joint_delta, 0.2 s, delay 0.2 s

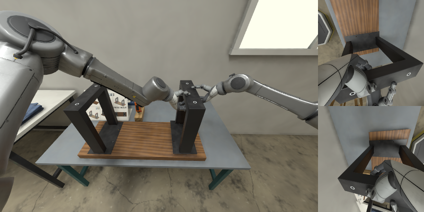R joints 52 74 -44 98 -78 45 -21, 696 -224 1121, 67 74 -1, 0 -1 -100, 32, tips 17 37 132, 25 85 136, 7 85 136, -11 86 131. L joints 113 37 -117 108 5 -11 -67, 627 -181 1118, 43 -90 -1, 0 -1 100, 32, tips 16 -35 132, 25 -83 136, 6 -83 136, -11 -84 132. Torso joints 720. Base. Head -2 37. Camera 149 -7 1432, 79 -3 -61, -4 -100 0

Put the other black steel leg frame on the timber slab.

R486501502509500486500485t503530485i497469492m499479495r500493499 L482501509504488486499485t503469485i497529492m499519495r500508499 T501 B500500500
